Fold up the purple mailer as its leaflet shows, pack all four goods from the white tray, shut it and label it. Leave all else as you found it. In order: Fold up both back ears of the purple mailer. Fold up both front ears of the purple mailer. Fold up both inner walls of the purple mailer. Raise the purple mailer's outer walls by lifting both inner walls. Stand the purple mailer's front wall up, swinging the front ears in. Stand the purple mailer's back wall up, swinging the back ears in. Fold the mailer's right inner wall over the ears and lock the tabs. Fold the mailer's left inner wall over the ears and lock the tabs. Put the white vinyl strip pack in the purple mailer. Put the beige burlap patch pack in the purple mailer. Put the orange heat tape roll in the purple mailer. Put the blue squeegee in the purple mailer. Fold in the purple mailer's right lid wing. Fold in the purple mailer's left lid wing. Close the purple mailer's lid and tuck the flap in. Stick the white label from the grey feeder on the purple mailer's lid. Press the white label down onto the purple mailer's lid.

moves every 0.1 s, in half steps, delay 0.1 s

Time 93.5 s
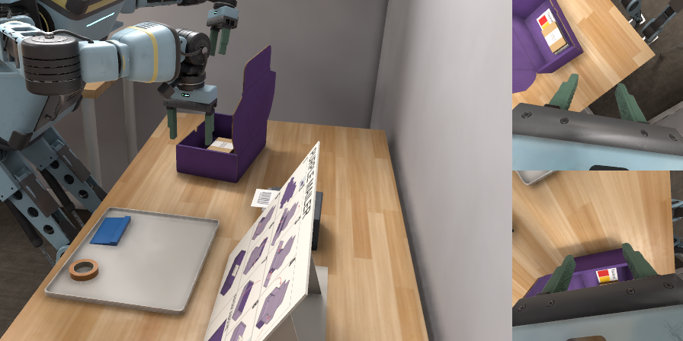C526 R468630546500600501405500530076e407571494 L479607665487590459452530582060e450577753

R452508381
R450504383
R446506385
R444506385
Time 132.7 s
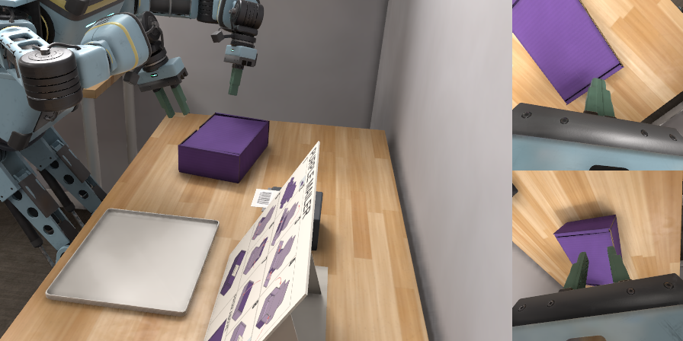C526 R461622573538592506412534532032e415577498 L494624626486595473474522594000e474584712

L527486490500564474500
L525484488502564474500
L521484487502562476500e506476474
L516492493501538486500
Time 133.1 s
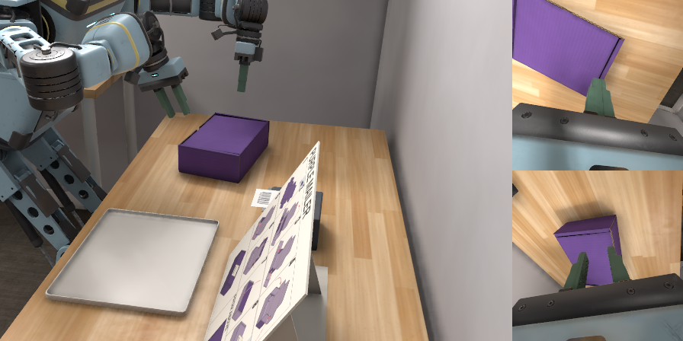C526 R462622573537593505412534532032e415577498 L499621623493598480524521595000e475580706

hold
L502500502500502500500
R500500500
hold
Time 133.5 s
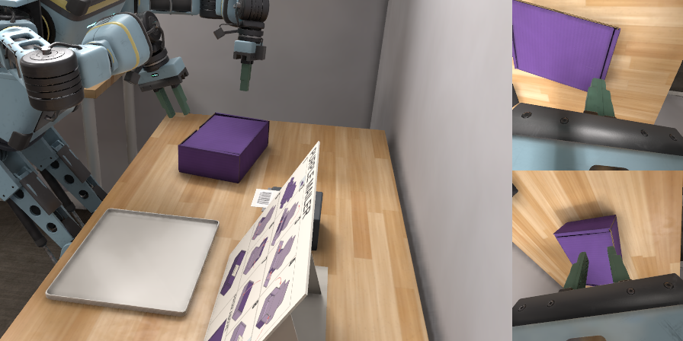C526 R462622573537593505411534532032e415577498 L500620623493598480530521593000e476579705

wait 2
B496497497
B485491489
B472484478
B461479469
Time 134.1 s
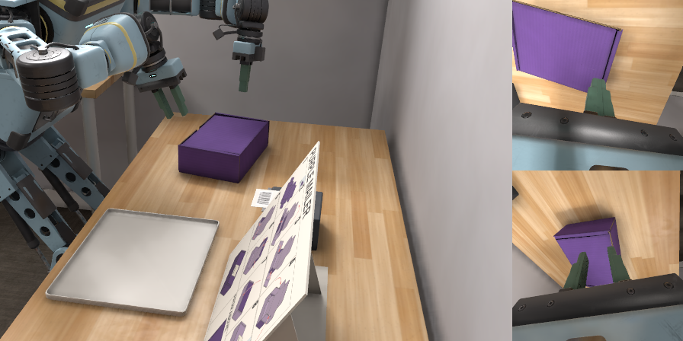C526 R457623570537593504412533534032e404577495 L497621619492598480532521592000e471579699

B457477466
B460479470
L502502502 B471484478
B486492489
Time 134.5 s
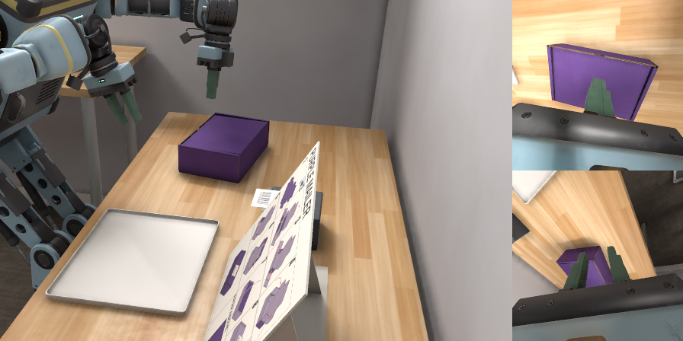C526 R430622555538593501416534542032e374577486 L474620601491598481541521589000e459579684

hold
hold
hold
hold
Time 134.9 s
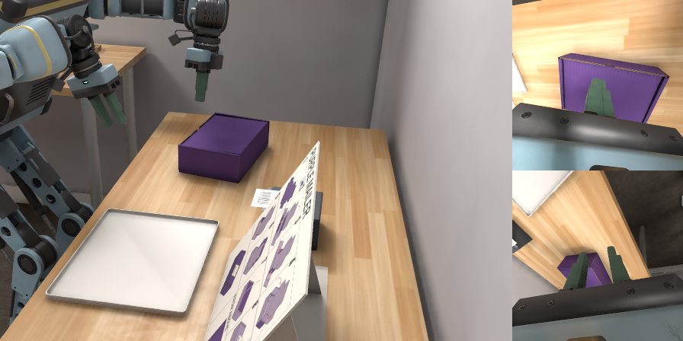C526 R429622554537593501416533543032e373577486 L473621599491598481542521589000e458579683

hold
hold
hold
R549500485501508484500 L534500532500496500500
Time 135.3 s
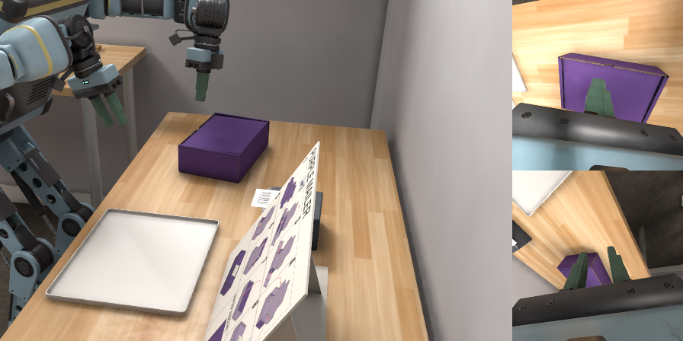C526 R428622554537593501416534543032e372577486 L473620599491598481542521588000e458579683

R598502470502514468500 L568500564500492500500
R616502462502516462500 L585502581500488500500
R615500456501516460500e500522500 L585504581500488500500
R611500447497514456500e500522502 L581502579500490500500
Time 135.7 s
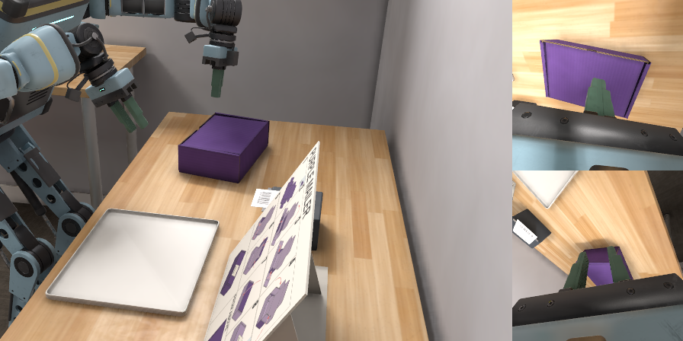C526 R448623548557582497430550551032e373582486 L487621612492598481536521591000e458579693

R608500441491512456500e502528504 L575500571500490498500
R604500433487508455500e500530504 L547500545
R602502427481504453500 L517502515
R595508420473500454500 L502502500502500500500
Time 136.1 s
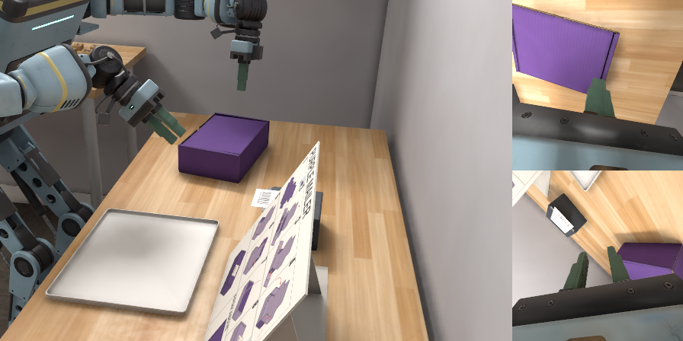C526 R471623535579560487453572551032e373588487 L499621624493598480531521593000e457579697

R587512418465496454500
R571528425455488459500
R556542436448482465500
R543558455452482477500e503544516
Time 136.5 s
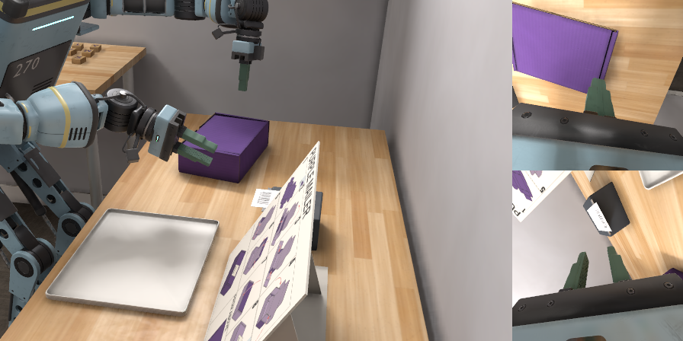C526 R488627519594528480477594525032e373598489 L499621624493598480531521593000e457579696

R540568469465486486500
R549560483482492493500
R553548489494496498500
R536522496
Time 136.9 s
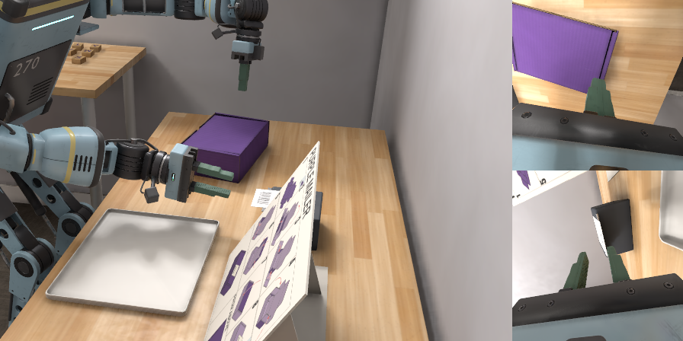C526 R498640513598515484485599503032e378607496 L499621624493598481531521593000e457579696

hold
R500500500
hold
hold
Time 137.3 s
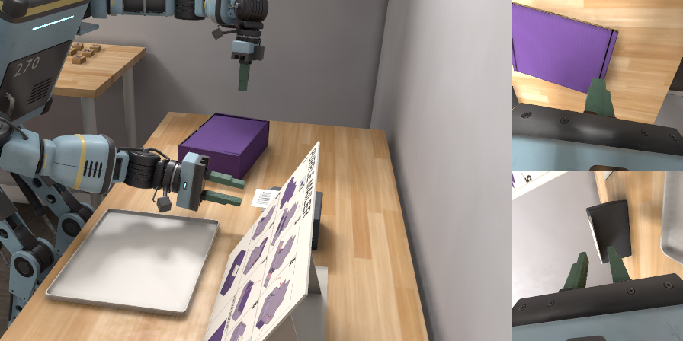C526 R501642512598516485485599503032e379607497 L499621624493598480531521593000e457579696

L500500500
R502500500 L500500500
R504500500 L502500502
hold
hold
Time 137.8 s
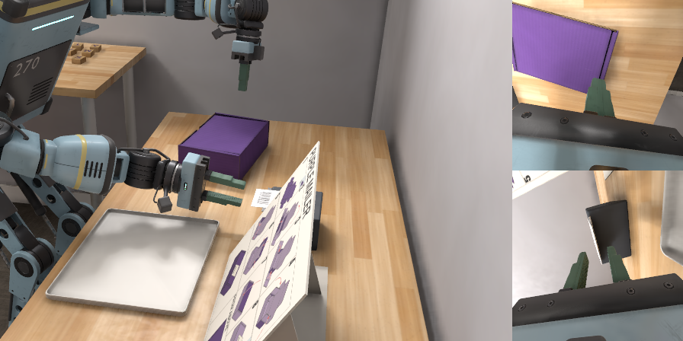C526 R502642512598516485485599503032e380607497 L499621624493598480531521593000e457579696

hold
R518500497
R536502496
R544502495
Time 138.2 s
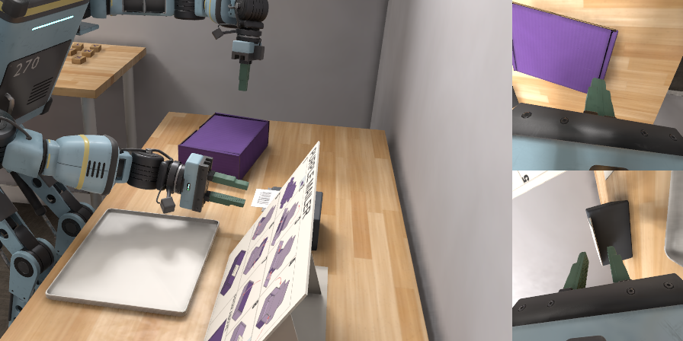C526 R505642512598516485485599503032e383608499 L499621624493598480531521593000e457579696

R540504493
R524502496
hold
hold
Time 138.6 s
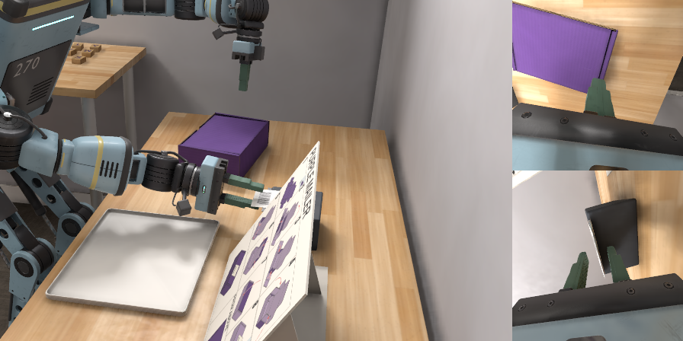C526 R511642511598516485485599503032e387609503 L500621624493598480531521593000e457579696

R500500500500500500495
hold
R500500500500500500495
hold
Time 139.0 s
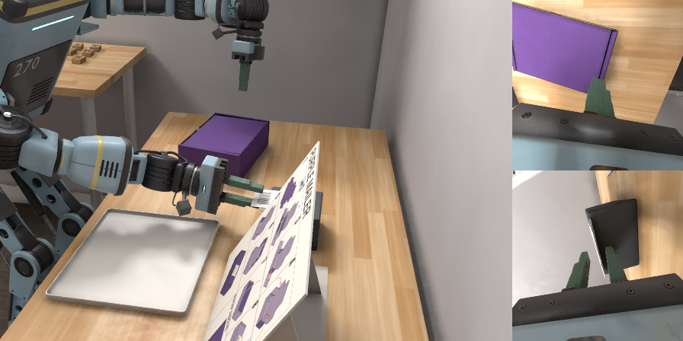C526 R511642511598516485485599503022e387609503 L500621624493598480531521593000e457579696

R500500500500500500495
hold
R500500500500500500495
hold
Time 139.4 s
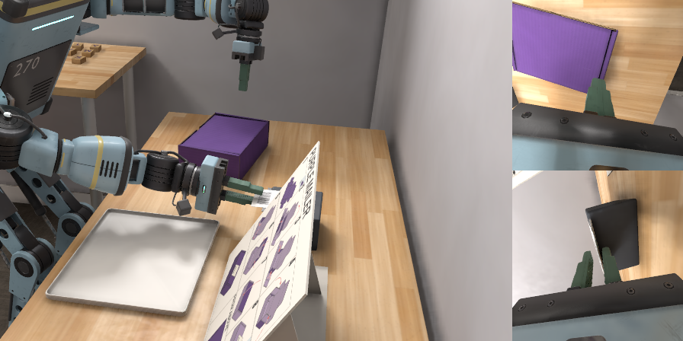C526 R511642511598516485485599503012e387609503 L500621624493598480531521593000e457579696

R500500500500500500497
hold
R500500500500500500497
hold
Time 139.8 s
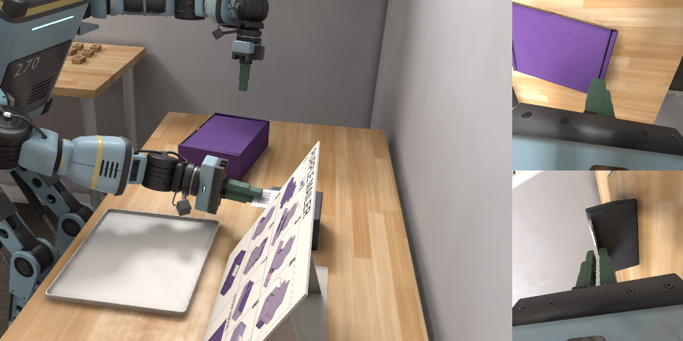C526 R511642511598515485485599503000e387609503 L500621624493598480531521593000e457579696

hold
hold
R500472502e503472488
R498440502500502502500
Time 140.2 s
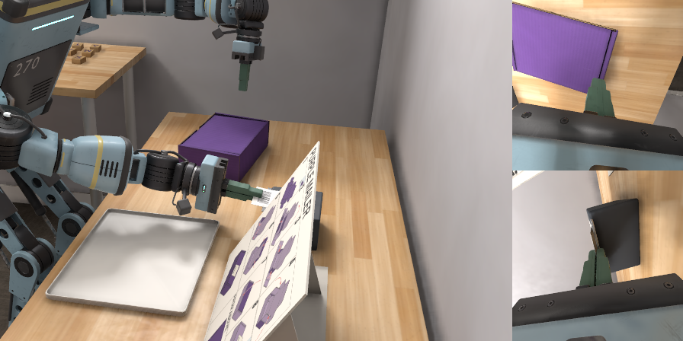C526 R511640511598515485485599503000e387607502 L500621624493598480531521593000e457579696

R495424508
R491434515500502500500
R488452531500504500500
R479472553
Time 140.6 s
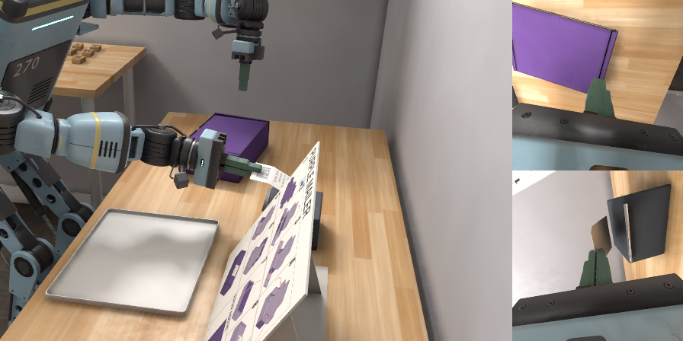C526 R509626514597516482485599503000e386598498 L499621624493598480531521593000e457579696

R469488582500504500500e508496505
R459496603500506500500e517506515
R455500615500506500500e522514523
R455502615500506500500e528520532
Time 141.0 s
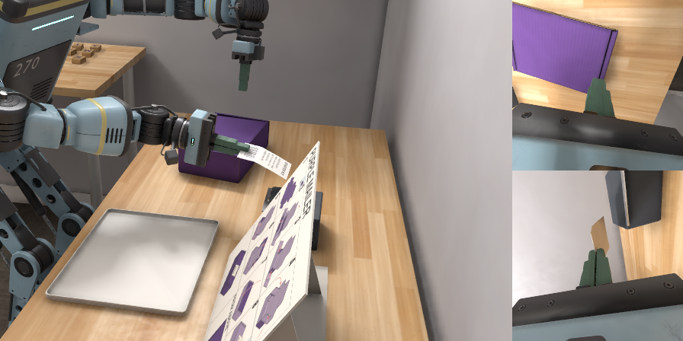C526 R501625535596516479484599503001e389599500 L499621624493598480531521593000e457579696

R457500615500506500500e533522540
R455500615500506500500e537524548
R455500615500506500500e540526556
R455500615500506500500e542528565
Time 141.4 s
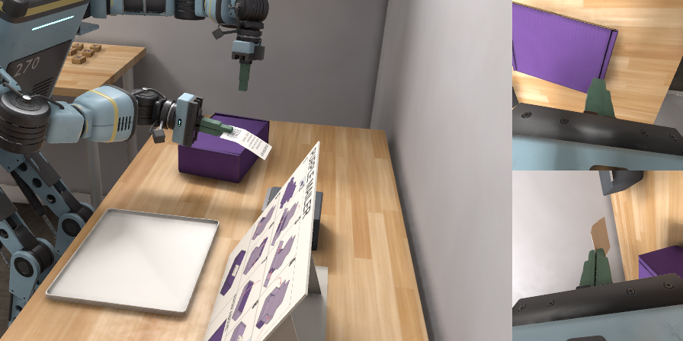C526 R491625559595516475484599504000e397604510 L500621624493598480531521593000e457579696

R455500615500506500500e543528575
R455500613500506500500e539528580 L499498492
R457500609500506500500e538524588 L499492456
R460504601500506500500e532522586 L498488414
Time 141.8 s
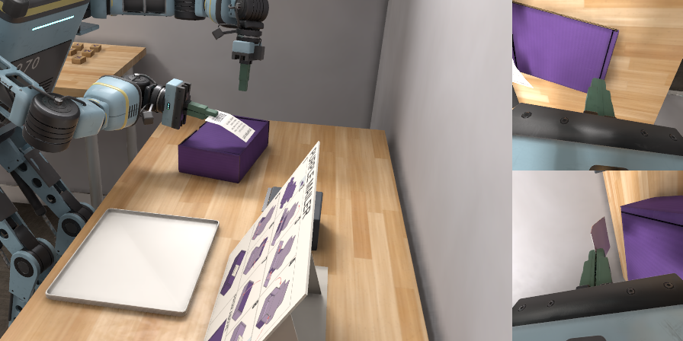C526 R482624584594516471485599504000e405609527 L500620621493598480531521593000e458578693

R473516572 L497484394
R485530543500502498500 L497486394
R495544520 L496492408
R502550506 L495506422
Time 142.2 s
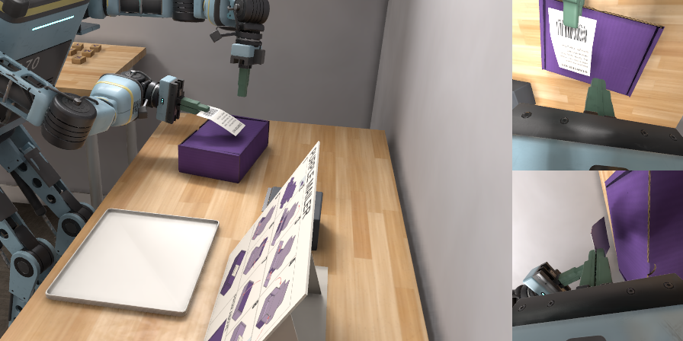C526 R478630595594515469485599505000e407615538 L499617599493598481531521593000e458576671

R504534500 L494530438
L491550450
L492538472
L497514490
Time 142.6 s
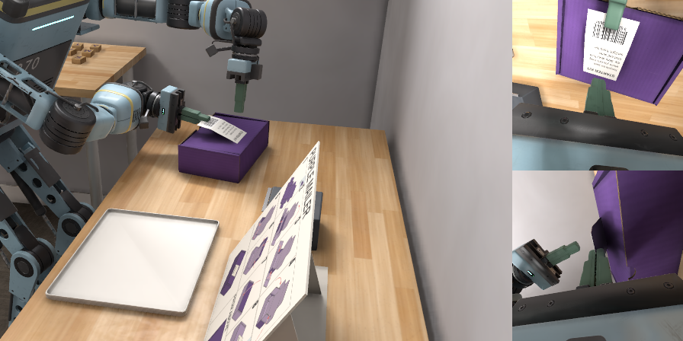C526 R478635595594515469485599504000e406617539 L497625588493598481531520593000e456579661

hold
hold
R500508500 L498516500
R500516500 L498532500
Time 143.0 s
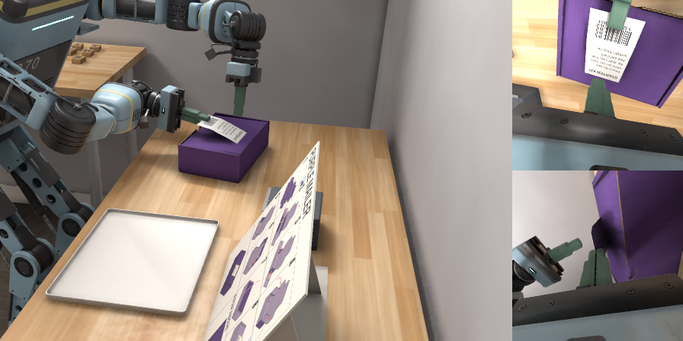C526 R478635595594515469486599505000e406617539 L497626588493598480531521593000e456579662

R500522500 L500538500
R500520500 L500534502
L498522500
hold
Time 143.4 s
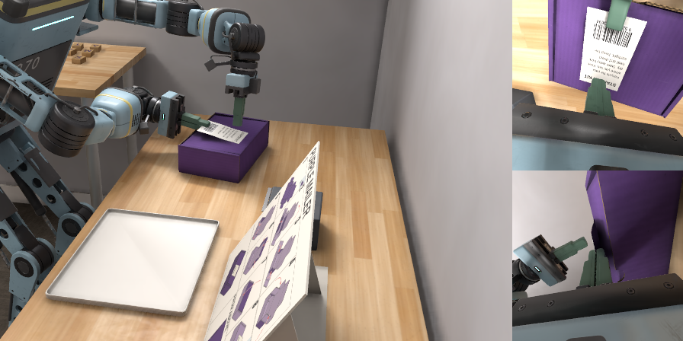C526 R478639595594515469485599504000e405619539 L497633588493598480531521593000e456583662

R500500500
hold
L500504500
L500524500
L500544502
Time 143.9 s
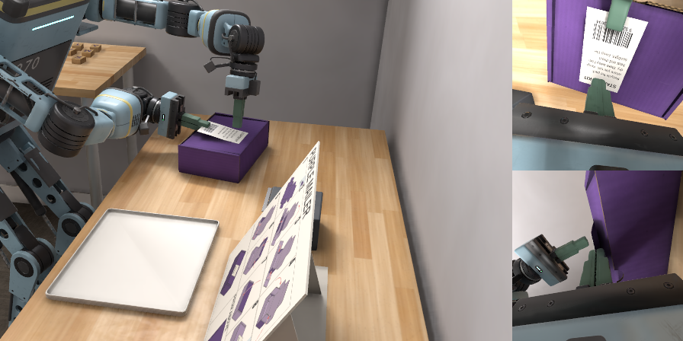C526 R478639595594515469485599504000e405619539 L497634588493598480531521593000e456584662

L500544500
R500500500500500500515 L500530500
R498494500e506492500 L500520500
R498490500
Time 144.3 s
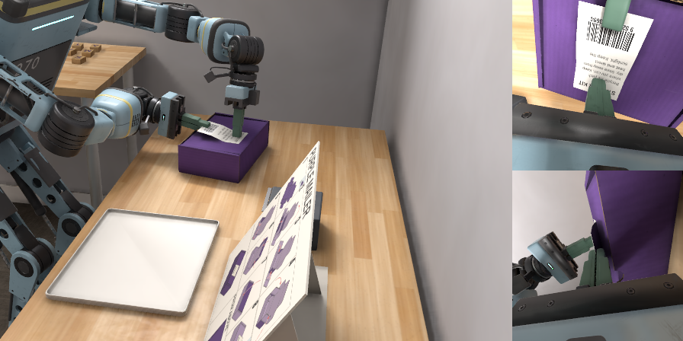C526 R478639595594515469486599504012e406618539 L497640588494598480531521593000e455586662

hold
R500498500
R478498507
R455498513
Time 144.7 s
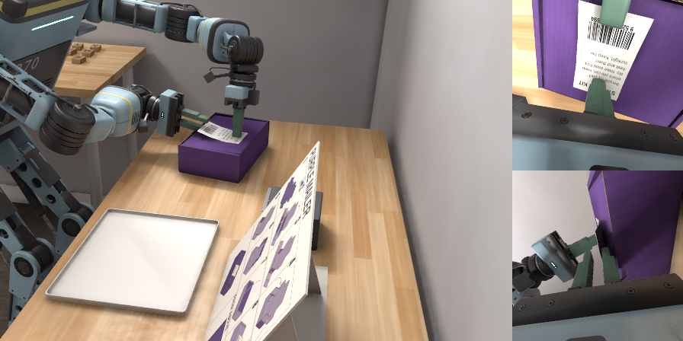C526 R477637595594515469486599504016e406618539 L497640588494598480531521593000e456587662

R448496509
R452490497
R456482475e492494472
R461476452e489484451
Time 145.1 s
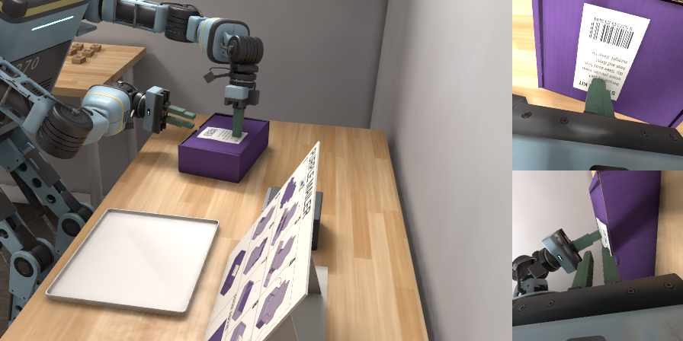C526 R465635596594515469485599505016e404619536 L497640588494598480531521593000e455586662

R462468436e484480435
R459464426e475478427
R459462422e469476426
R461464428500502500500e469476430
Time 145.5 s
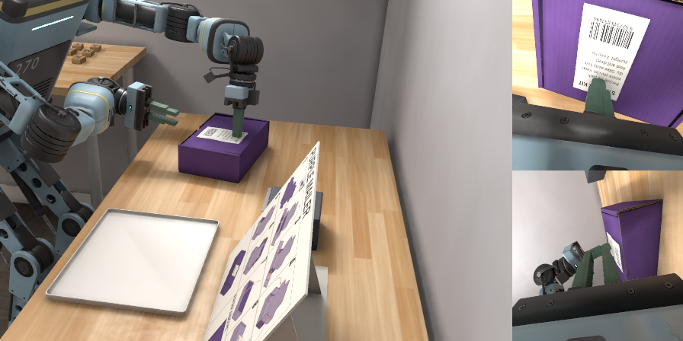C526 R456628582594515469485599505016e399614520 L497640588494598480531521593000e455586662

R477478455
R495492484
R504500498
hold
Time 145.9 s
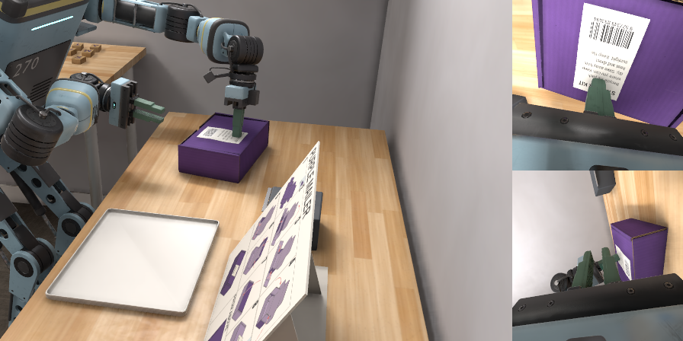C526 R452624575594516469485599505016e396613515 L497640588494598480531521593000e456586662

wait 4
R504502498
hold
hold
R502502500
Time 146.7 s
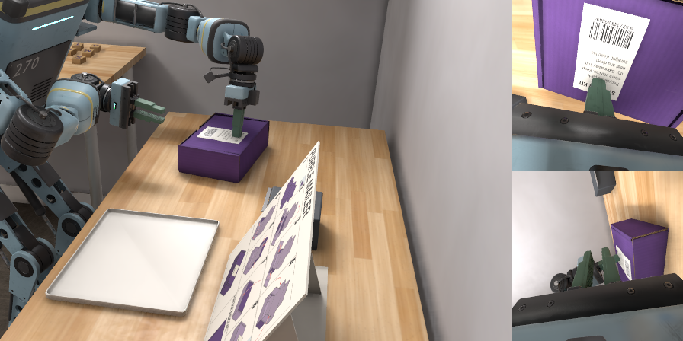C526 R452624574594515469485599505016e396613515 L497640588494598480531521593000e455586662

L500508500
L500486500
L490476503
L474476508
L463492512
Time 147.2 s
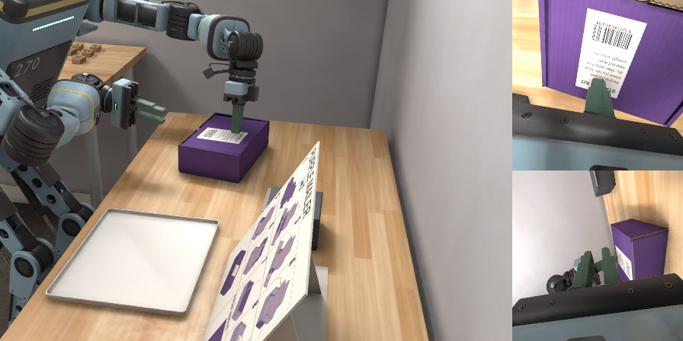C526 R452624574594515469485599505016e396613515 L494636589494598480531521593000e456585665

L461502515
L471512510
L486520505
L498524500
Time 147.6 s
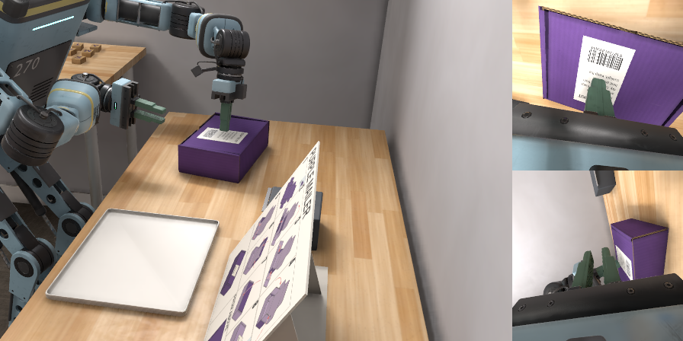C526 R452624574594515469485599505016e396613515 L488638591494598480531521593000e457587671

L500524500
L500520500
hold
L498504500
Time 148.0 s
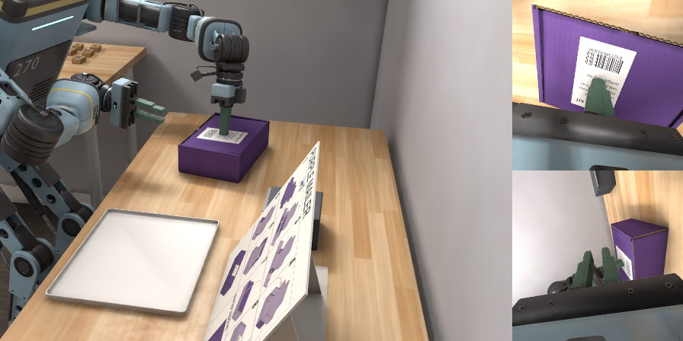C526 R452624574594515469485599505016e396613515 L488640591494598480531521593000e457588671

L498484500
L490472505
L475476510
L463492512
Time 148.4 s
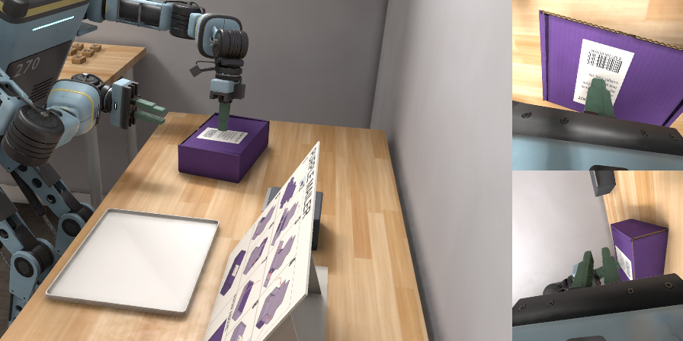C526 R452624574594515469485599505016e396613515 L486636592494598480531521593000e457586673

L461502513
L472510508
L486520503
L496526500
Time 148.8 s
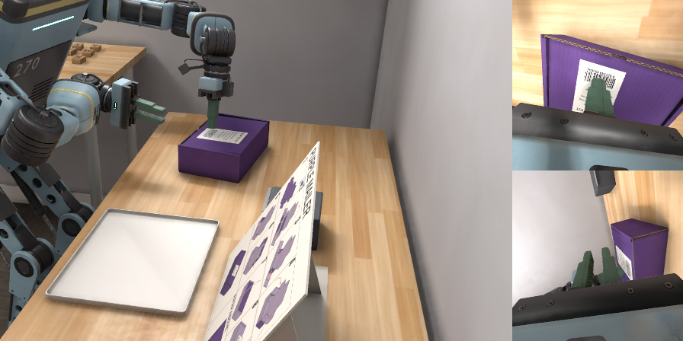C526 R452624574594515469485599505016e396613515 L480638594494598480531521593000e458588677

L500526502
L500518500
L500514500
hold
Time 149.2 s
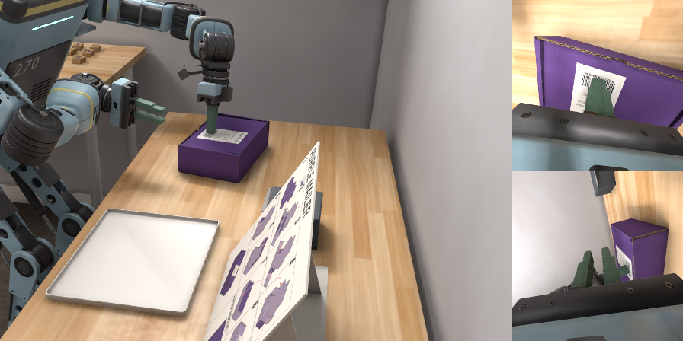C526 R452624574594515469485599505016e396613515 L480640594494598480531521593000e457589678

hold
R489494491500500500540 L500476502
R479488483500500500540e481506481 L501442508500500502540
R473484480500500500540e471516480 L497430520500500500540
R471486480500500500540e467524480 L491448541500500500540
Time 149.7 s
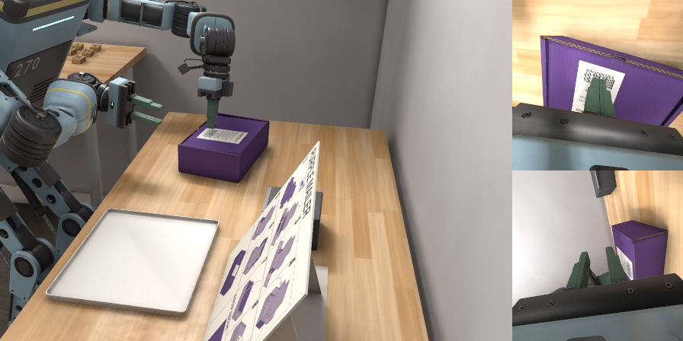C526 R449622572594516469485599505041e392614512 L480633595493598480531521593013e458584680

R473486480500500500531e467524482 L488464567500500500540e500478568
R477486483e469522486 L486468587500500500540
R485490489e479514491 L484468597500500500530
L482470599500500502500
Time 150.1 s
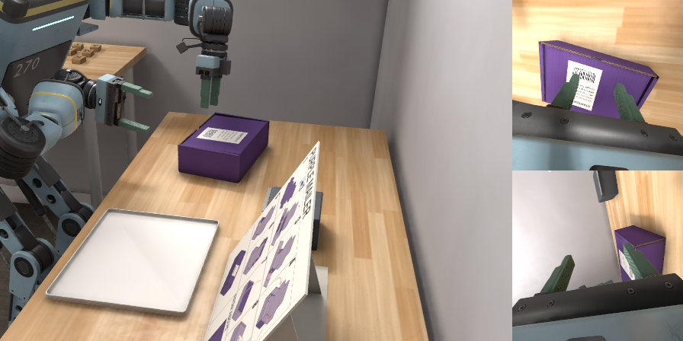C526 R444619568594516469485599505080e386618509 L477624610494598480531521593071e457580697

L484472599
L484470599
L483470601
L482470599
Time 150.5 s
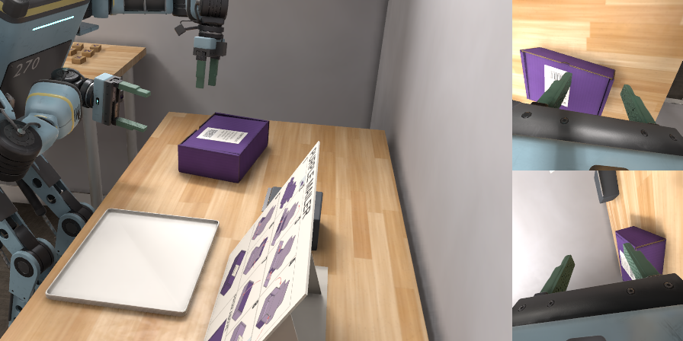C526 R443619568594516469485599505080e386618509 L473618632494598480531521593079e450579717

L482470599
L484472591
L490482557
L497494520
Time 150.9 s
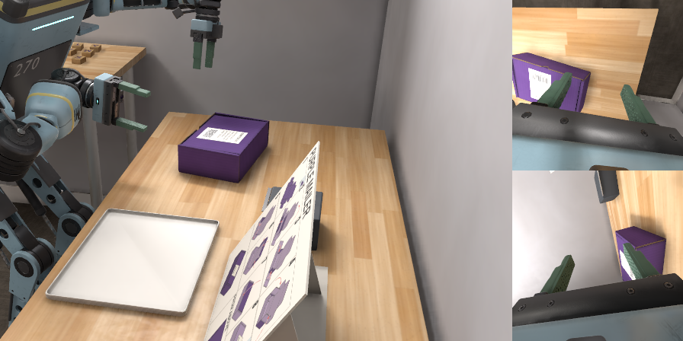C526 R443619568594516469485599505080e386618509 L470612652494598480531521593079e442577732

hold
hold
hold
hold
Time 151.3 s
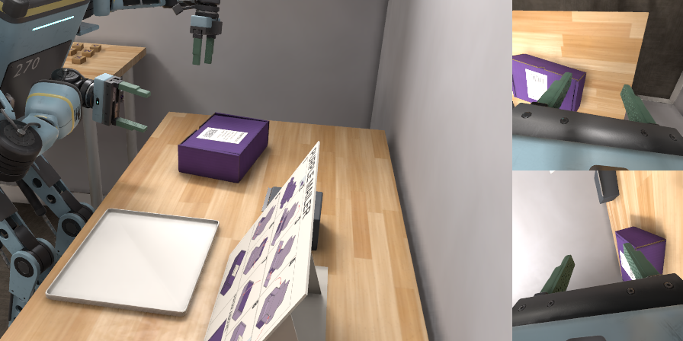C526 R443619568594516469485599505080e386619509 L469612653493598480531521593079e442577732

R498498502
hold
hold
hold
hold
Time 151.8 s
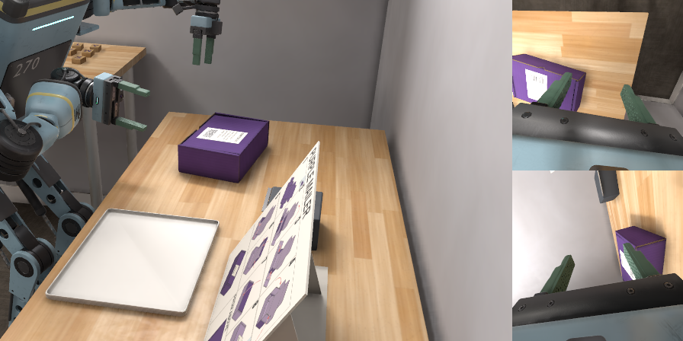C526 R443619568594516469485599505080e386619509 L469612653493598480531521593079e442577731

hold
hold
hold
hold
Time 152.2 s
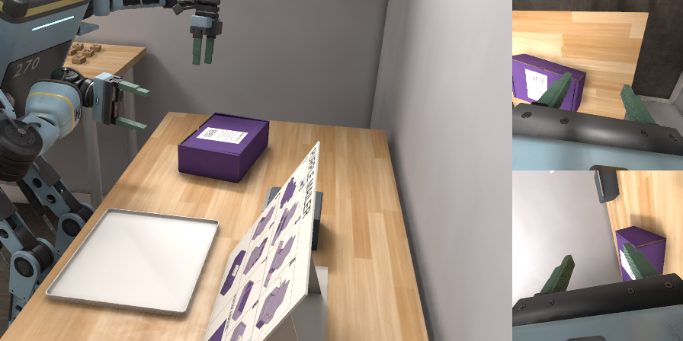C526 R443619568594516469485599505080e386619509 L469612653493598480531521593079e442577731

hold
hold
hold
hold
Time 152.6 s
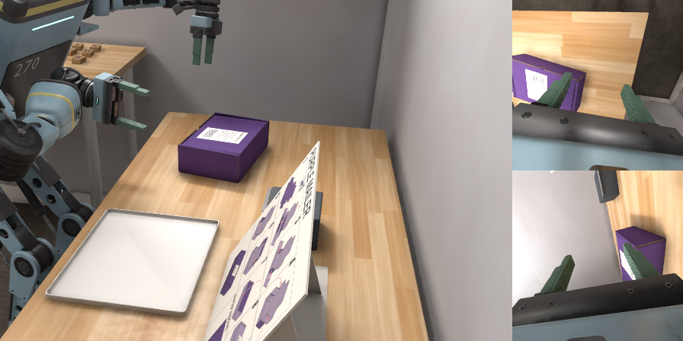C526 R443619568594516469485599505080e386619509 L469612653493598480531521593079e442577731

done
